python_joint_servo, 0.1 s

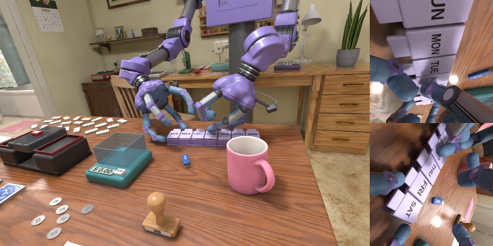R joints 44 -4 36 75 -79 -13, 776 -7 64, 26 77 -59, 85 11 52, 108, tips 0 -64 179, 63 0 179, 0 63 179, -62 0 178. L joints 31 -3 63 52 -91 -96, 738 99 40, 29 -47 -83, 56 79 -25, 6, tips 0 -9 173, 35 0 132, 0 -34 132, -34 0 132. Camera 1243 315 299, -79 -49 -38, -49 87 -11
right.servo_j([0.764, -0.064, 0.632, 1.304, -1.373, -0.227])
right.gripper.move(0.108)
right.move_thumb(0.000, -0.064, 0.179)
right.move_index(0.063, 0.000, 0.179)
right.move_middle(0.000, 0.063, 0.179)
right.move_ring(-0.062, 0.000, 0.178)
left.servo_j([0.547, -0.057, 1.095, 0.916, -1.580, -1.673])
left.gripper.move(0.006)
left.move_thumb(0.000, -0.009, 0.173)
left.move_index(0.035, 0.000, 0.132)
left.move_middle(0.000, -0.034, 0.132)
left.move_ring(-0.034, 0.000, 0.132)

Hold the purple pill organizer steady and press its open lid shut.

right.servo_j([0.767, -0.065, 0.625, 1.304, -1.369, -0.231])
right.gripper.move(0.107)
left.servo_j([0.543, -0.063, 1.096, 0.906, -1.587, -1.668])
left.gripper.move(0.021)
left.move_thumb(0.000, 0.007, 0.182)
